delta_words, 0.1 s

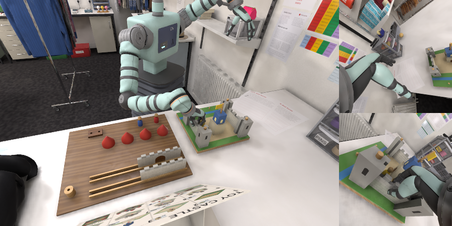R 143 540 560, 4 100 5, 96 -5 26, 8, tips 12 27 105, 18 48 106, 4 49 105. L 321 213 800, 0 100 0, -82 0 58, 81, tips 13 10 103, 18 -89 104, 3 -90 105. Base. Camera 1567, 2 65 76, 100 -4 0

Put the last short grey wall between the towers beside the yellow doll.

R up 2 open 3t500499500i500502500m500502500 L right 0 B500500500
